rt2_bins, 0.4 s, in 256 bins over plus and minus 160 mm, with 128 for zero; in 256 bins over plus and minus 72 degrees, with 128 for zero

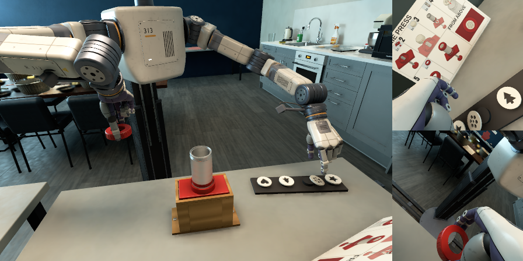R 342 -301 267, 0 0 -100, -90 43 0, 61, tips 15 9 124, 24 84 126, 6 84 125, -10 43 56, -22 41 51. L 711 169 96, 8 9 -99, -76 66 0, 42, tips 15 -7 124, 15 -86 125, 6 -43 74, -10 -40 66, -22 -39 59. Base. Camera 874 -459 509, -69 56 -46, 66 75 -6

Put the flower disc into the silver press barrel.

0 128 128 128 128 128 128 134 128 128 128 128 128 128 129 129 127 128 128 128 128 128 128 131 133 111 131 126 122 142 128 128 128 128 128 128 128 128 128 128 128 128 128 128 128 128 128 128
